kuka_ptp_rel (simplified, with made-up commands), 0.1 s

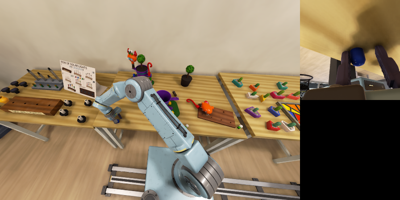R joints -44 61 29 81 -49 76 -1, 333 475 14, -15 -27 -95, 87 -50 1, 39. Torso joints 511. Base. Camera 16 192 693, 63 6 -78, 10 -100 0

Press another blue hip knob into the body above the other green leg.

; hold
